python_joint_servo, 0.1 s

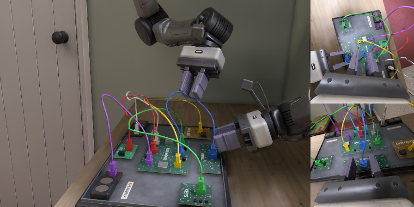R joints -23 27 -29 98 79 -84 65, 72 -115 77, -56 74 -38, 80 60 0, 36. L joints 32 13 -104 118 -120 76 -59, 38 -49 186, -59 -15 -79, -25 97 0, 21. Torso joints 535. Base. Camera -476 -478 344, 66 70 -27, 73 -68 1
right.servo_j([-0.409, 0.474, -0.509, 1.715, 1.380, -1.463, 1.138])
right.gripper.move(0.036)
left.servo_j([0.566, 0.230, -1.819, 2.061, -2.092, 1.319, -1.027])
left.gripper.move(0.021)
torso.move(0.535)
base.move(0.000, 0.000, 0.000)

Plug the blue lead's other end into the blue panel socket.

right.servo_j([-0.469, 0.509, -0.437, 1.817, 1.369, -1.438, 1.200])
left.servo_j([0.619, 0.253, -1.761, 2.129, -1.990, 1.349, -1.022])
